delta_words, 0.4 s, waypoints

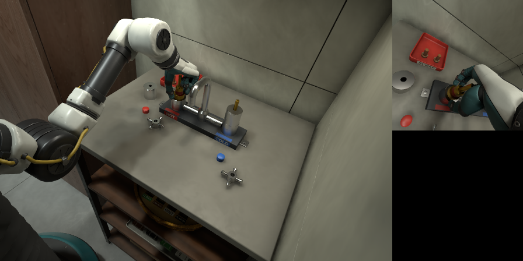R -5 422 587, 0 100 0, 73 0 68, 36, tips 15 21 125, 24 73 126, 6 72 125, -10 40 59, -22 40 53. Base. Camera 500, 8 70 71, 99 -11 0

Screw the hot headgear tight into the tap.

R right 1 up 1 ccw 52 close 1t500500500i500499500m500500500r500500503l500500504 B500500500
